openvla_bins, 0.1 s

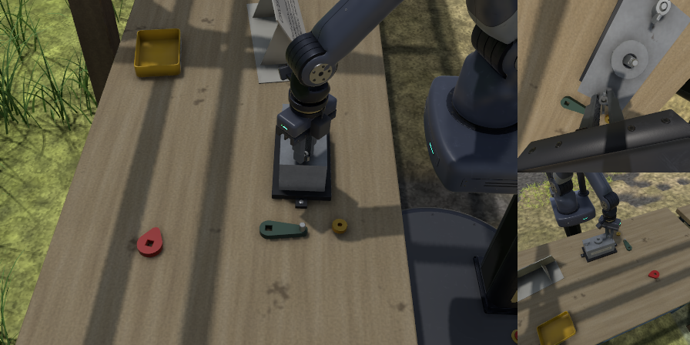R 86 -38 1165, 0 66 75, 73 -52 45, 16. Base. Camera 958, -1 -66 -75

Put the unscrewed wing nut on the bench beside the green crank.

128 127 127 128 121 119 1 128 128 128
